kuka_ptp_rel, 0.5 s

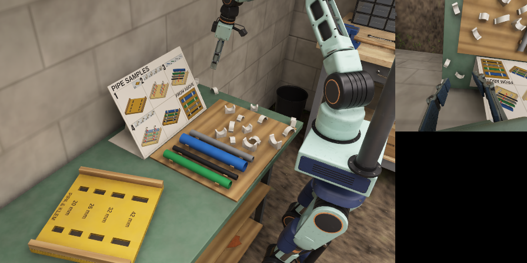R joints 46 48 28 73 -15 55 -38, 605 -285 201, 18 6 -98, -31 95 0, 64. Torso joints 430. Base. Camera -41 1038 943, 38 -69 -61, -87 -50 2

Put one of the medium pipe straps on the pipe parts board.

PTP_REL {A1 -7.11, A2 17.38, A3 -0.58, A4 -20.25, A5 -1.55, A6 1.20, A7 -4.79}
